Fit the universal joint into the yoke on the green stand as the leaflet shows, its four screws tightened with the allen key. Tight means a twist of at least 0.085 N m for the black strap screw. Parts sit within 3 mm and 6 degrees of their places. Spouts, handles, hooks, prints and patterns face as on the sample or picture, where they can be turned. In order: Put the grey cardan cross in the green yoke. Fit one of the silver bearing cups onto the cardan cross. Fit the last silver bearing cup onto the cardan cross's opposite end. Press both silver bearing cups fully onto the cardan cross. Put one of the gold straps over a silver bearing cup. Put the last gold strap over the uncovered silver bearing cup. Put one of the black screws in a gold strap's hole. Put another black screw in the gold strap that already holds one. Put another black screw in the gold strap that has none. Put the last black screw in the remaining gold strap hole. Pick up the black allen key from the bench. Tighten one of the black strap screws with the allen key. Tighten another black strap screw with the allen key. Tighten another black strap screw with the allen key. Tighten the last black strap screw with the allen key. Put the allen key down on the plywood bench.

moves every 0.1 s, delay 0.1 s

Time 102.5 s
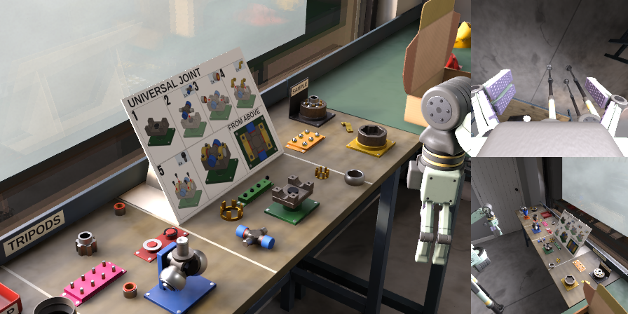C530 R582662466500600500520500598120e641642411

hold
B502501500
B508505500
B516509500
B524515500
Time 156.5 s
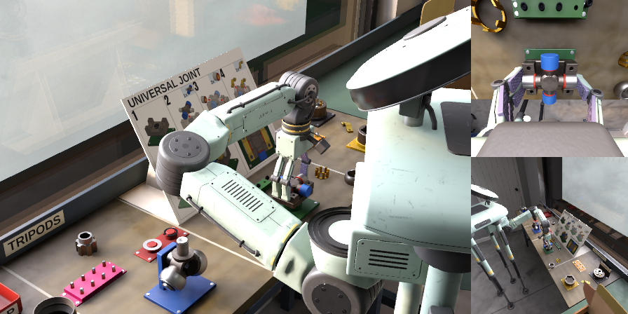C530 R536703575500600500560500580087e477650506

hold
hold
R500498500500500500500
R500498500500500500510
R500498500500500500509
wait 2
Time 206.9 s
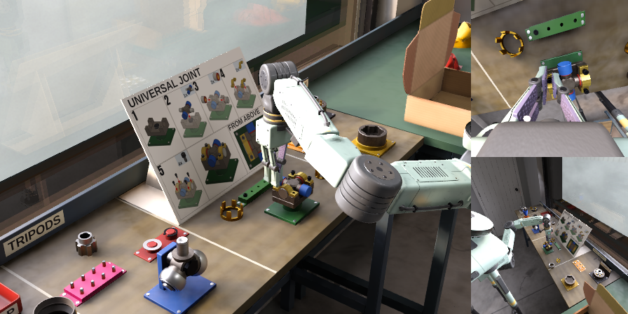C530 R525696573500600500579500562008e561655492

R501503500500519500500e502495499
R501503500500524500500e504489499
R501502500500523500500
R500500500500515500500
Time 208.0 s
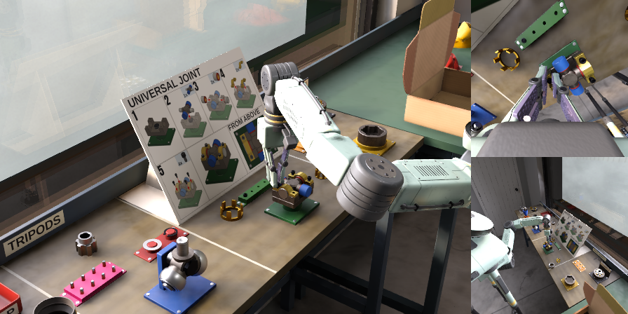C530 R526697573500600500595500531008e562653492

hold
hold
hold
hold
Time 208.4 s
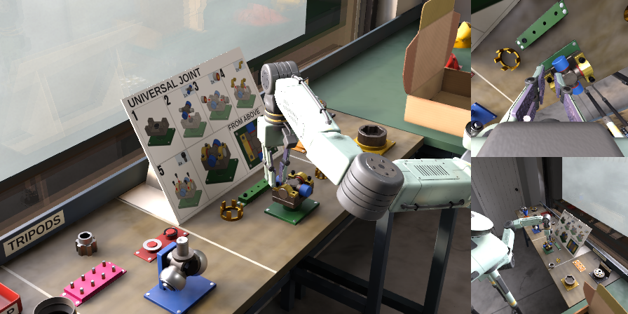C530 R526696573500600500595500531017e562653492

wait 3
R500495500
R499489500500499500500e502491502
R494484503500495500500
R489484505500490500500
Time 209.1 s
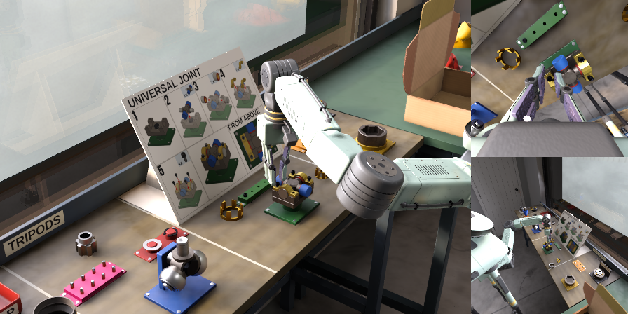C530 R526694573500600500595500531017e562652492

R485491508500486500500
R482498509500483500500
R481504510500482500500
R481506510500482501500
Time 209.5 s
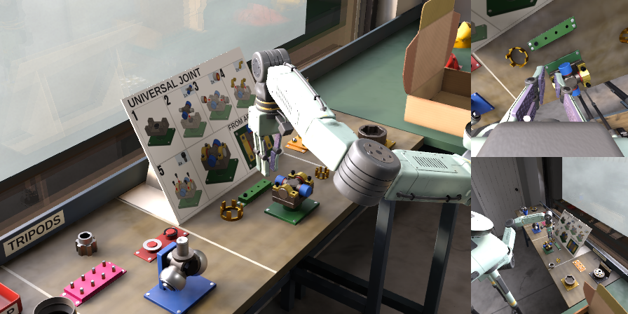C530 R520690576501600500588500548017e560649497

R482509510500482501500e494497514
R482512510500482501500e494499513
R484520509500483500500e494505510
R487528507500486500500e494510506
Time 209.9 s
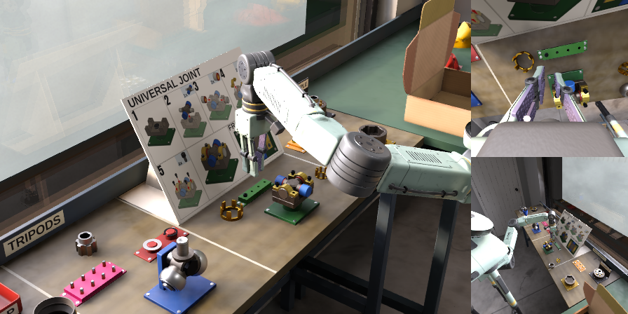C530 R513693580500600500573500569017e557648503

R493531503500490500500
R498528501501494501500
R500522500501497501500
R500514500
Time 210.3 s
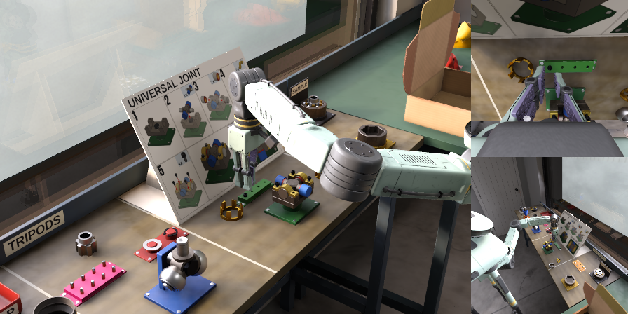C530 R509705582500600500561500579017e555653505

hold
R501502500
hold
hold
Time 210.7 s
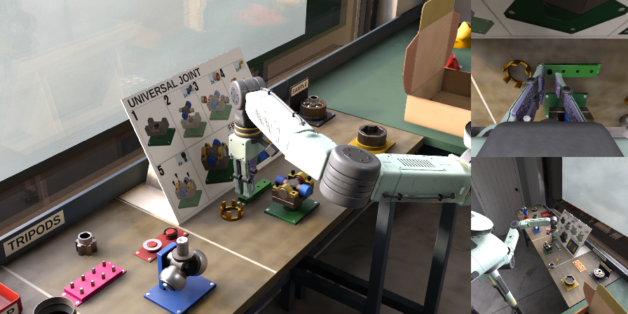C530 R509709582500600500560500580017e555655504

hold
R500503500
R500506500
R500508500
R500507500
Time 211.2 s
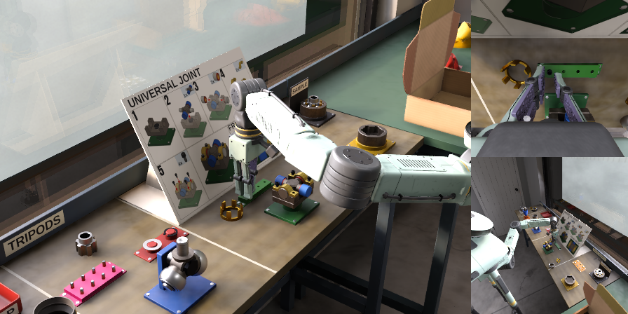C530 R509710582500600500560500580017e555656504

hold
R500501500500499500500
R500500500
R500500500500500500490
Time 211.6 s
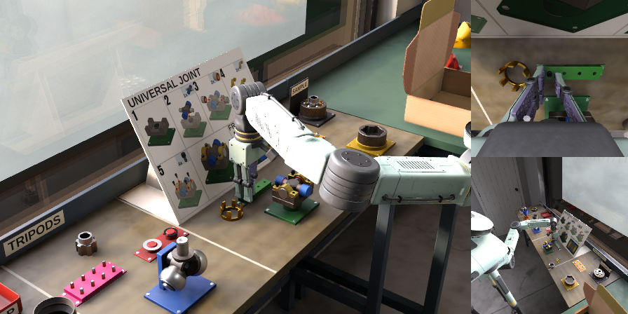C530 R509712582500600500560500580017e555657503

hold
hold
hold
hold
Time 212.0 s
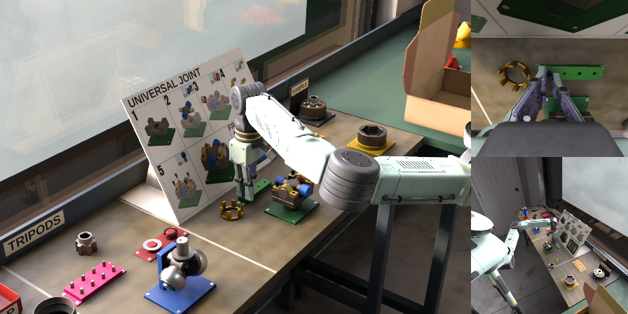C530 R509712582500600500560500580008e555657503

hold
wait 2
R500494500
R501487500e502489502
R503475498500497500500
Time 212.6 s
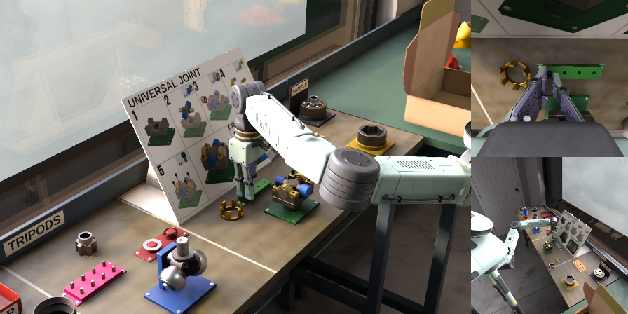C530 R509710582500600500560500580008e555656503

R506466496500494500500
R510459493500489500500
R515459490499485500500e512475493
R521465487499483499500e515476488
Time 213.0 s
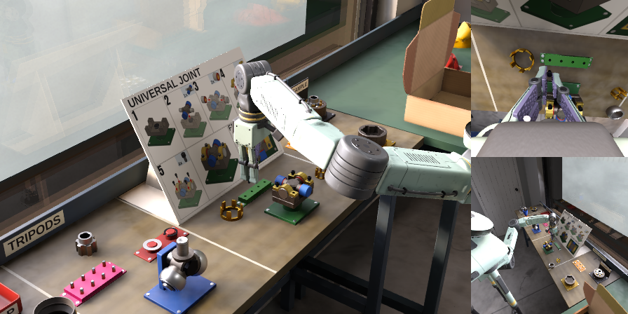C530 R512696580500600500551500586008e557649503

R526474484500482499500e518480482
R529486482500482499500e520487476
R532495480500482500500e522490473
R534504479500483500500e522494472
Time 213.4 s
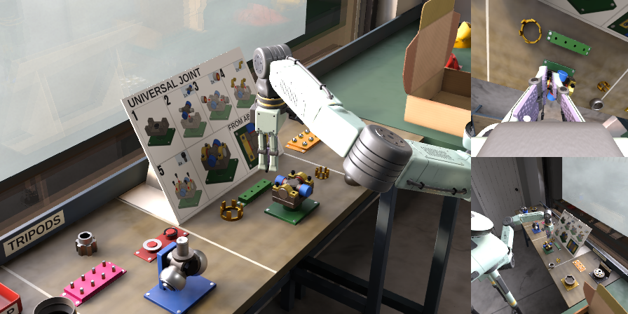C530 R523687573500600500527500596008e564641496

R533508480500485499500e518504472
R527511483500487499500e510515477
R518513488500490499500e506516483
R510513493500494499500
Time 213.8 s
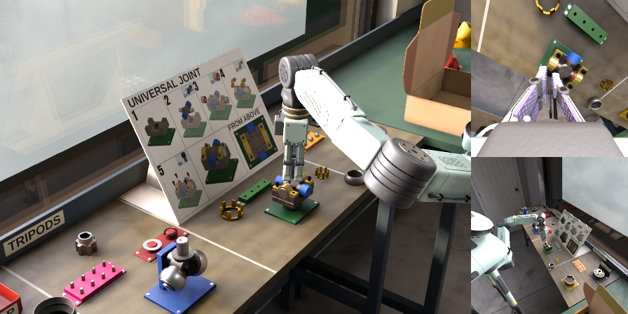C530 R536690565499600500507500600008e572642485

R504511498
hold
hold
R500500500
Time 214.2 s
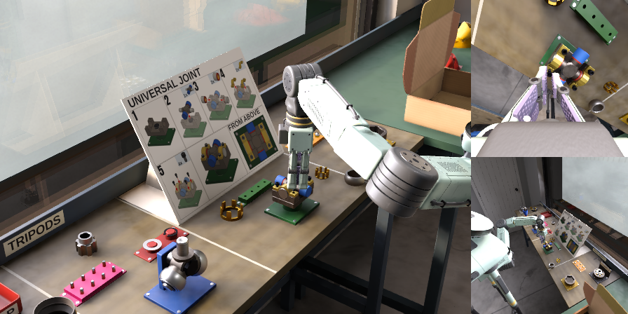C530 R537694564500600500503500600008e572645482

hold
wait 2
R500504500
R499507500
R499508500500499500500
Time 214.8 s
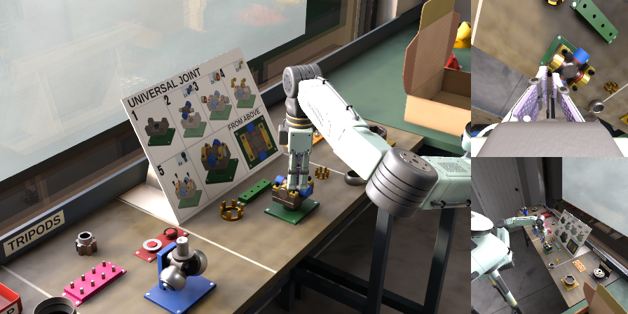C530 R537695564500600500504500600008e572645482

R500507500500501500500
R500505499500510500500
R499503499500519500500
R499502499500523500500e497509499
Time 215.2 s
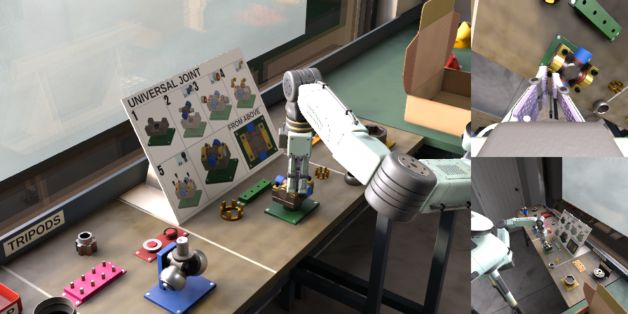C530 R537697564500600500512500599008e572647482

R499502499500523500500
R499500500500516500500
R499499500
hold
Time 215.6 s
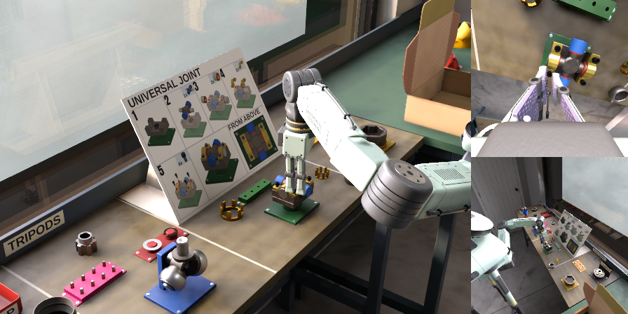C530 R537697564500600500537500593008e571650481

hold
hold
R500498500500500500509
hold
R500499500
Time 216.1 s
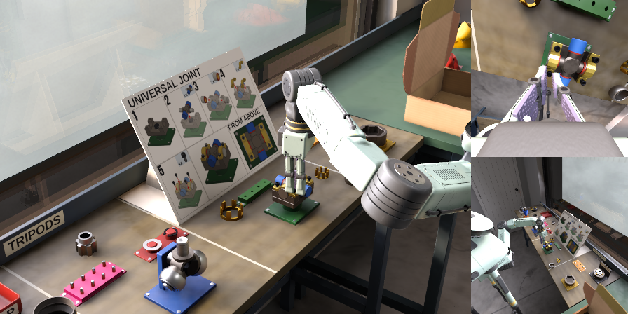C530 R537696564500600500537500593013e571650481

hold
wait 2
R500496500
R500492500
R500486500
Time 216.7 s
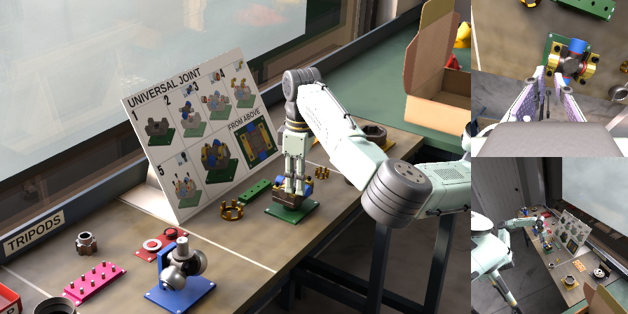C530 R537696564500600500537500593017e571650481

R500483500
R500485501
R500491500e502493501
R500496500
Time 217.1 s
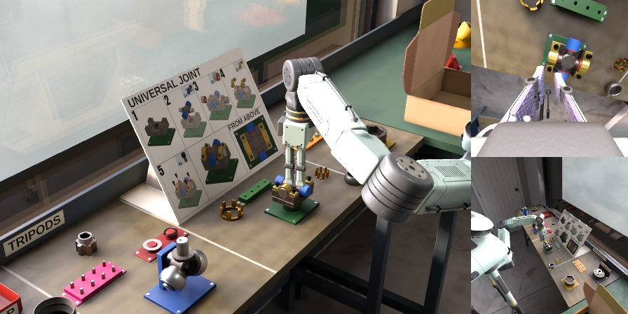C530 R537690564500600500537500593017e571648482

hold
hold
hold
B500498500
B501492500
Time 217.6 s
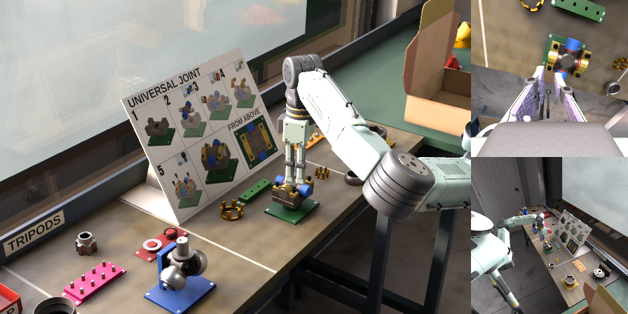C530 R537689564500600500537500593017e571646482

B503483500
B505474500
B506467500
B506463500
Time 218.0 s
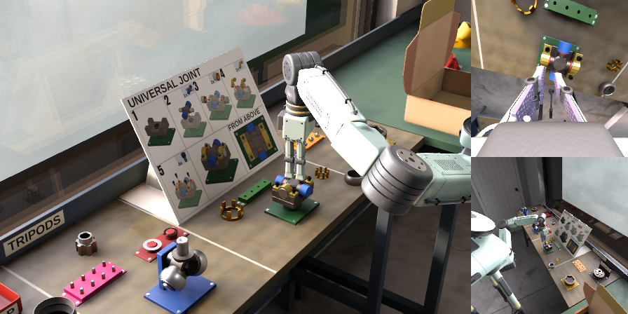C530 R537689570500600500537500593017e572646488

B506461500
B505462500
B505466500
B504474500
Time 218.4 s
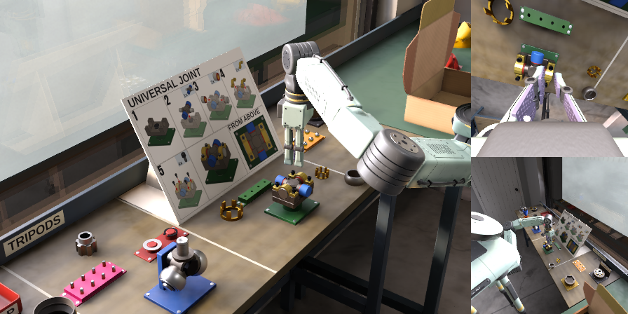C530 R538689586500600500537500593017e572646504

B503481500
B502491500
hold
hold
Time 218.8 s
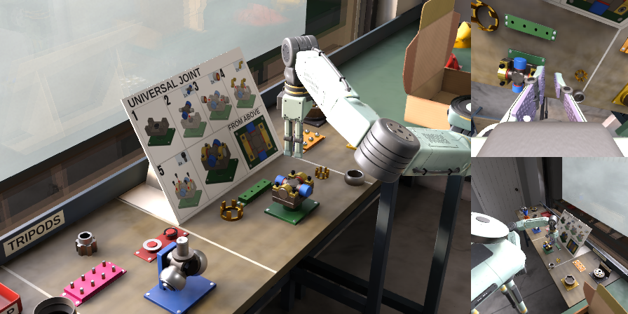C530 R538689595500600500537500593017e573646513

hold
hold
hold
hold
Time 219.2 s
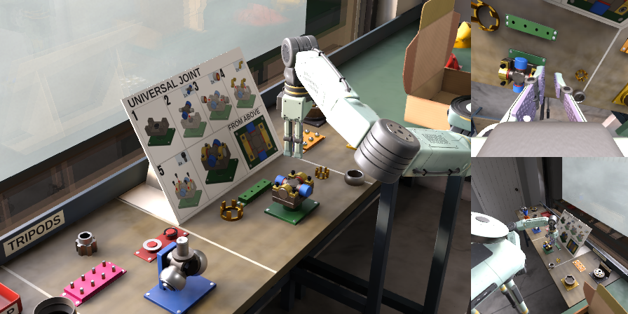C530 R538689594500600500537500593017e573646512

R501500505500498500500
R502501512500496500500
R504503524501492500500
R505505534501488500500
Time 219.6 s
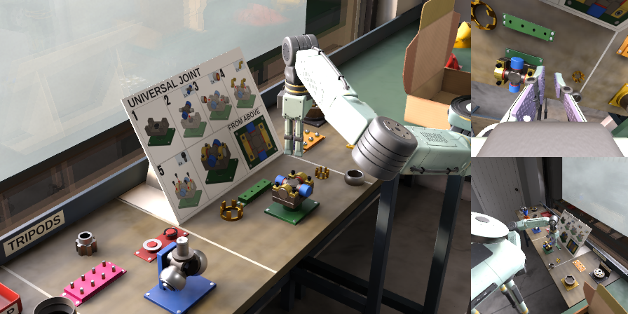C530 R539689597500600500534500594017e572646514

R507506544501484501500e485486530
R508506550501482501500e483487535
R508506552502481501500e477501538
R507507553502480501500e476506542
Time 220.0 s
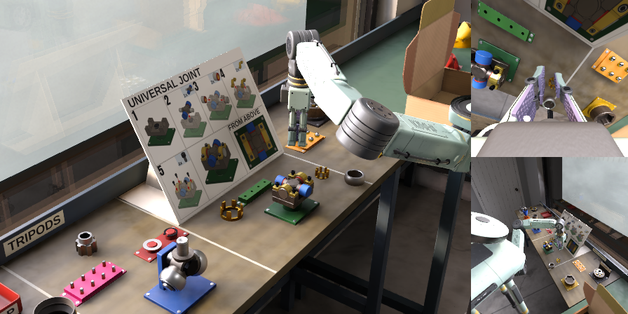C530 R542691615499600501511499599017e565641526

R506508552502480501500e478509542
R504507552502481501500e480510544
R501507551503481501500
R498507551503480501500
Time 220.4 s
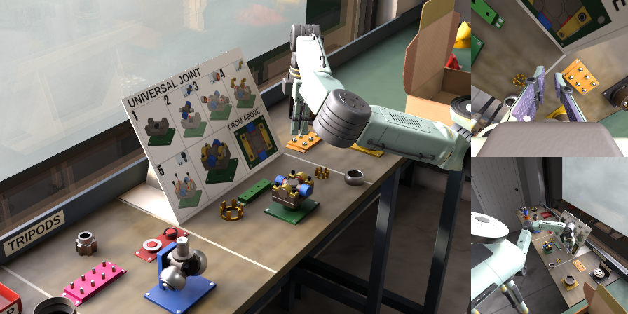C530 R543694636498600503484497599017e556645543

R496507550502480501500
R494507550502481501500e496496546
R491508549502481501500
R489507548502481501500
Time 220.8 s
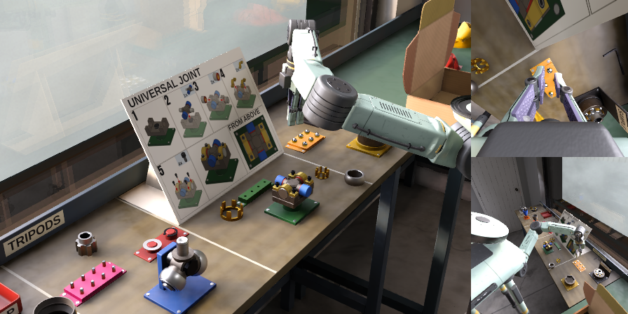C530 R542697657496600504458495590017e552644562

R486507548503480501500
R484508546503481501500e503504544
R482509546502481501500
R480509546502481501500
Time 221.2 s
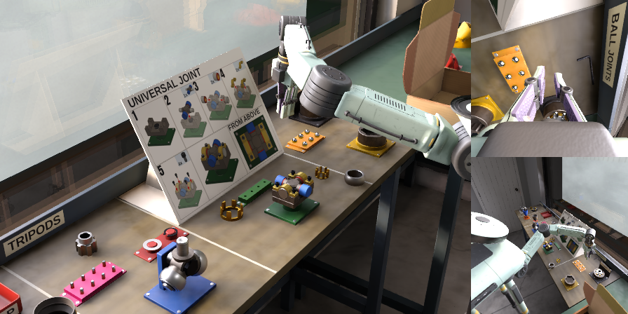C530 R536701676494600505435493575017e552646581

R476510542502482502500
R473510536502483502500
R473511528502487501500
R476511520502490501500
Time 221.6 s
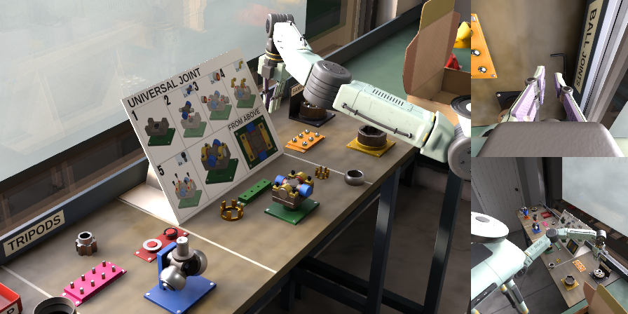C530 R527704693492600505418491557017e556651601

R483511511501494501500
R491509505
R497506501
hold
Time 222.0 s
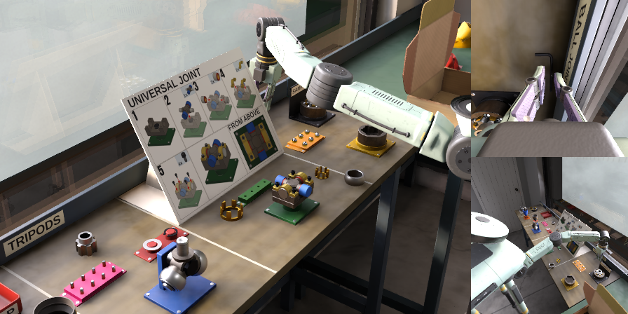C530 R521709697491600505414490550017e559655610

R499500499
Re501496499
hold
hold
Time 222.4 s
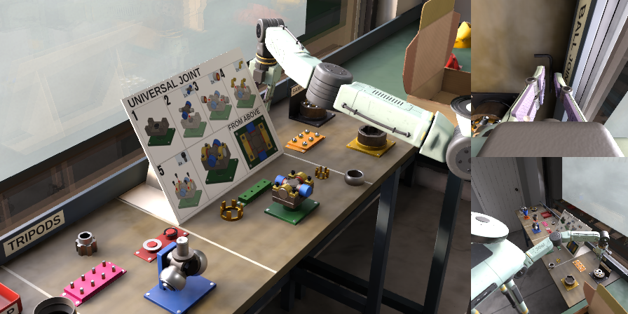C530 R521709697491599505414490551017e559655610

hold
hold
R500504500501500501500
R500509501501500502500
R499513501501500502500
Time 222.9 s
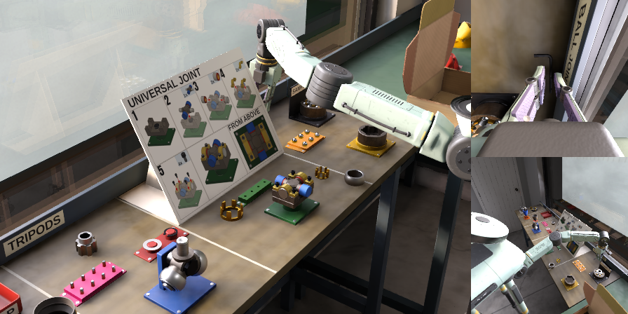C530 R521710697490599506415488551017e559655609

R499514501501501502500
R499512500
R500509499
R501505499499500498500
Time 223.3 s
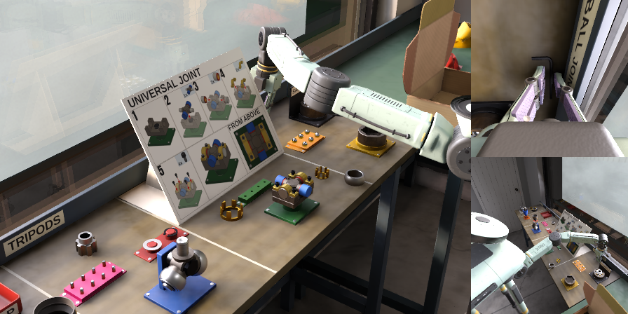C530 R521715697488599507415486551017e557657608

R502503499497500495500
R504502499496500492500
R505502498495500491500
R506501497496500494500
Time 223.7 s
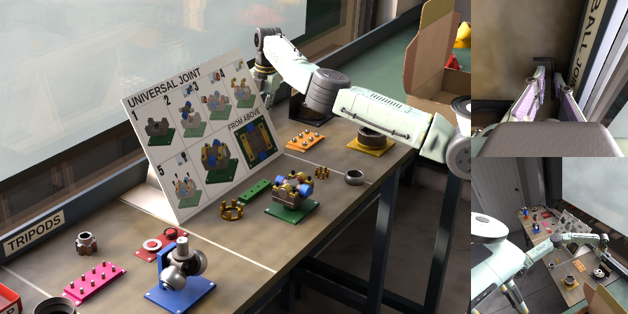C530 R521716697495600503414495552017e558659611

R506501497498500497500
hold
hold
hold
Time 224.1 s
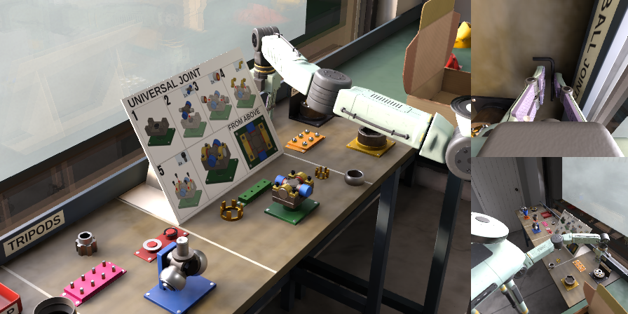C530 R523716696500600500414500552017e559660613

R498501501
R496502503500500500490
hold
hold
R499502500
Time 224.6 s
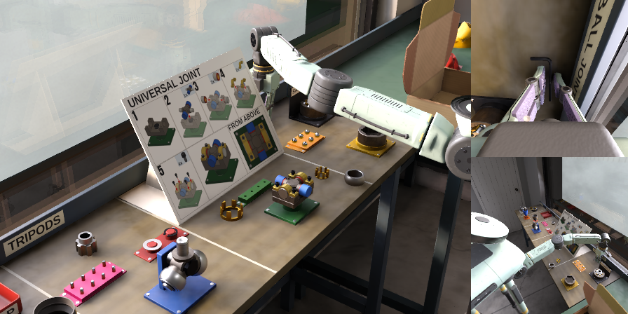C530 R522716697500600500414500552013e560661615

R499501500
hold
hold
hold
R499494500
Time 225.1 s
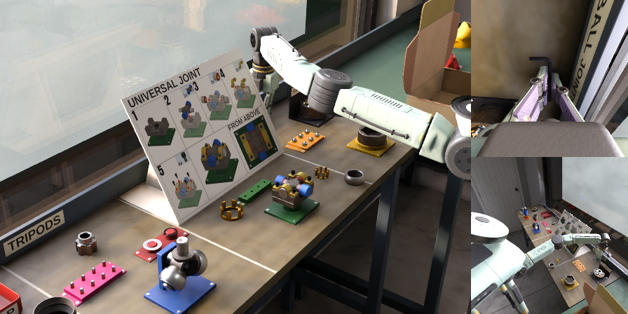C530 R522716697500600500414500552006e560661615

R499484500
R500467501e507484506
R501453500e511477509
R501443499e515473510
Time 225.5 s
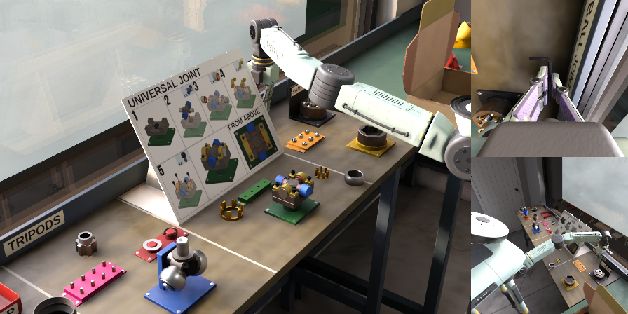C530 R522708697500600500414500552006e561658615

R503442497500501502500
R508445491502505505500
R513452483504509508500
R517464475505512510500
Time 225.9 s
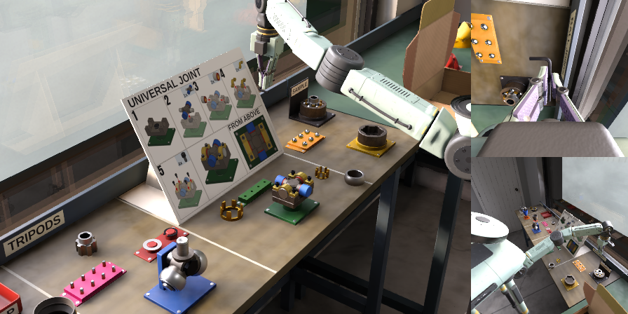C530 R524685694495600502417495555006e565647616

R520477473506514512500e481482439
R522488472506515512500e480497441
R522493472506515512500e480510445
R521497471506514512500e483514449
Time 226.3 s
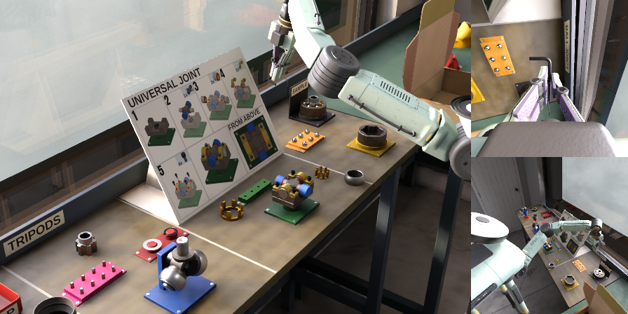C530 R532676684480597513432477569006e558639592

R522499471507515513500e488511449
R520500472506515512500
R519500472506514512500
R517500472506514512500
